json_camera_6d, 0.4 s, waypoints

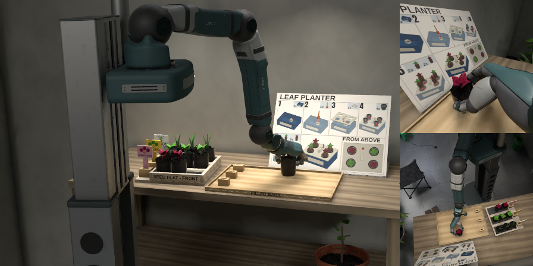R 312 97 2063, 2 55 84, 100 -3 0, 48, tips 16 15 125, 21 78 126, 4 78 125. Base. Camera 634, -4 -97 -22
{"arm": {"position": [0.312, 0.097, 2.063], "rotation": [-0.028, -0.838, 0.545, 0.999, -0.033, 0.001], "gripper": 0.048, "thumb": [0.016, 0.015, 0.125], "index": [0.021, 0.078, 0.126], "middle": [0.004, 0.078, 0.125]}, "base": [0.000, 0.000, 0.000]}

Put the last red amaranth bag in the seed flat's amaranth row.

{"arm": {"position": [0.302, 0.083, 2.059], "rotation": [-0.034, -0.837, 0.546, 0.999, -0.034, 0.009], "gripper": 0.032, "thumb": [0.016, 0.022, 0.124], "index": [0.021, 0.074, 0.125], "middle": [0.004, 0.075, 0.125]}, "base": [0.000, 0.000, 0.000]}
